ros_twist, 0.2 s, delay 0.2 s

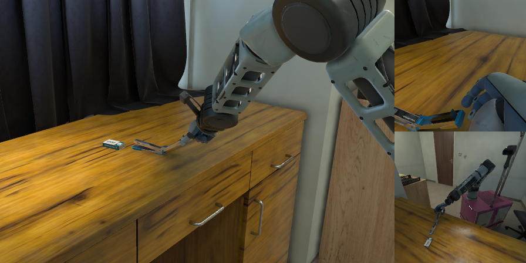R 859 329 50, 35 53 -77, 84 -54 1, 23, tips 13 15 91, 14 64 92, 5 36 62, -8 34 55, -18 33 50. Camera -191 499 443, 93 -18 -33, -17 -98 4

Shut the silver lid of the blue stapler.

twist: {linear: {x: -0.003, y: 0.006, z: 0.000}, angular: {x: 0.00, y: 0.00, z: 0.00}}
gripper: {position: 0.023}
thumb: {thumb_x: 0.000, thumb_y: 0.000, thumb_z: 0.000}
index: {index_x: 0.000, index_y: 0.000, index_z: 0.000}
middle: {middle_x: 0.000, middle_y: 0.000, middle_z: 0.000}
ring: {ring_x: 0.000, ring_y: 0.000, ring_z: 0.000}
little: {little_x: 0.000, little_y: 0.000, little_z: 0.000}
